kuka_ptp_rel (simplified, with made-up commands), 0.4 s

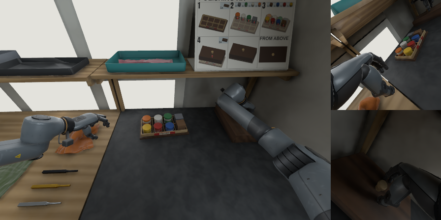R joints 55 40 -44 58 21 -94 94, 717 -410 85, 2 -9 -100, 26 -96 9, 52, tips 17 13 124, 27 80 125, 6 82 125, -13 40 67. L joints 64 113 -96 124 -1 2 90, 521 329 128, 27 -11 -96, -87 40 -29, 53, tips 17 -12 124, 27 -81 125, 6 -81 125, -13 -40 66. Torso joints 577. Base. Head 3 38. Camera 136 4 564, 79 4 -62, 5 -100 0

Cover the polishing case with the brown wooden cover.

R: PTP_REL {A1 2.35, A2 -2.14, A3 -1.18, A4 -5.20, A5 0.17, A6 2.08, A7 -0.53}
R: GRIP(51.9)
L: PTP_REL {A1 5.02, A2 0.61, A3 -6.12, A4 -2.00, A5 9.10, A6 7.98, A7 -13.61}
L: GRIP(53.0)
